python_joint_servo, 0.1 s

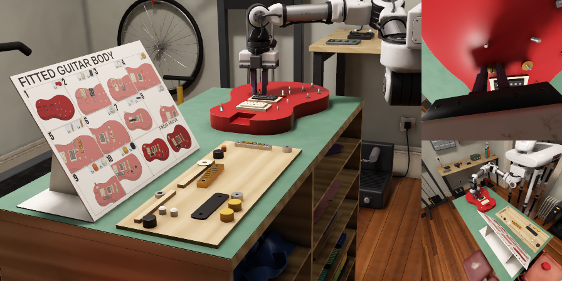R joints 76 110 -86 104 -70 89 110, 689 -176 937, 0 0 -100, -99 -14 0, 19. Torso joints 551. Base. Camera 70 1304 1335, 45 -83 -32, -89 -46 -5
arm.servo_j([1.323, 1.914, -1.502, 1.810, -1.219, 1.554, 1.926])
arm.gripper.move(0.019)
torso.move(0.551)
base.move(0.000, 0.000, 0.000)

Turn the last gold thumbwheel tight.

arm.servo_j([1.323, 1.928, -1.514, 1.807, -1.208, 1.540, 2.041])
arm.gripper.move(0.012)
